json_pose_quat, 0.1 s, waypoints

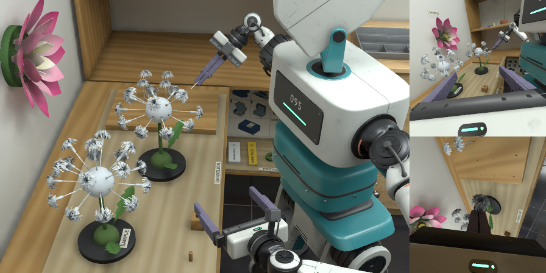R 154 -549 986, 74 1 -67, -51 66 -55, 1. L 360 79 1063, -1 -98 -17, -100 1 0, 128. Base. Camera 781 881 1924, -33 -73 -60, -91 41 1
{"right": {"position": [0.154, -0.549, 0.986], "rotation": [0.372, -0.382, 0.830, -0.163], "gripper": 0.001}, "left": {"position": [0.360, 0.079, 1.063], "rotation": [0.458, 0.538, -0.545, 0.451], "gripper": 0.128}, "base": [0.000, 0.000, 0.000]}

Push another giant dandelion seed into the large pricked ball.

{"right": {"position": [0.182, -0.487, 1.004], "rotation": [0.398, -0.158, 0.903, 0.031], "gripper": 0.000}, "left": {"position": [0.360, 0.079, 1.064], "rotation": [0.460, 0.537, -0.546, 0.450]}}
